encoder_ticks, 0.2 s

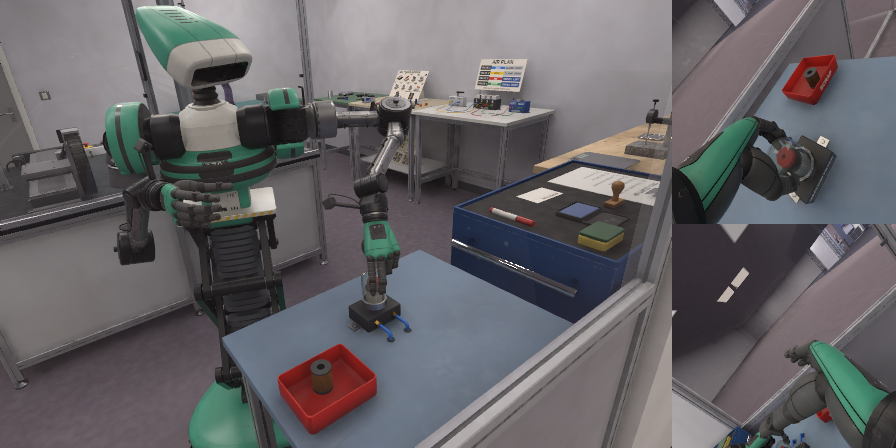R joints 7 10 -20 137 33 -47 73, 421 37 353, 16 99 -4, 98 -15 8, 96, tips 15 -12 123, 21 106 124, 4 106 125, -13 107 122, -28 104 102. L joints 97 91 -114 123 55 -43 41, 426 336 98, -1 -1 -100, -99 11 1, 48, tips 15 -17 124, 24 -81 126, 5 -79 125, -10 -41 57, -21 -41 51. Torso joints 330. Base. Camera 1204 127 611, -90 15 -41, 20 98 -7
2132,2160,1820,3608,2429,1510,2879,96,15,-12,123,21,106,124,4,106,125,-13,107,122,-28,104,102,3149,3078,753,3447,2676,1564,2514,48,15,-17,124,24,-81,126,5,-79,125,-10,-41,57,-21,-41,51,330,0,0,2048

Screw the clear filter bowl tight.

2131,2161,1821,3611,2429,1510,2879,96,15,-12,123,21,106,124,4,106,125,-13,107,122,-28,104,102,3140,3081,773,3377,2970,1637,2066,33,18,-44,118,22,-64,123,6,-65,122,-10,-42,56,-21,-41,51,330,0,0,2048
